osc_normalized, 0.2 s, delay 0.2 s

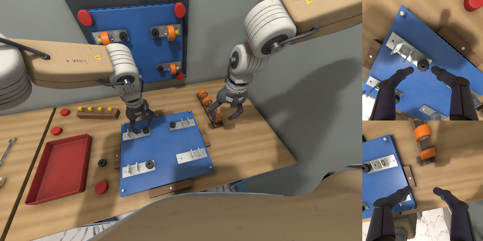R 349 -252 148, 0 0 -100, -28 -96 0, 45, tips 0 -31 146, 0 30 146. L 432 61 76, -2 2 -100, 63 -78 -3, 36, tips 0 26 145, 0 -27 146. Base. Camera 92 -20 555, 56 -14 -81, -25 -97 0

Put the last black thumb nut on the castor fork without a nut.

[0.000, 0.002, 0.000, 0.000, 0.000, 0.000, 0.28, 0.000, 0.000, 0.000, 0.000, 0.000, 0.000, -0.067, 0.141, 0.035, -0.043, -0.021, 0.233, 0.34, 0.000, 0.000, 0.000, 0.000, 0.000, 0.000, 0.000, 0.000, 0.000]
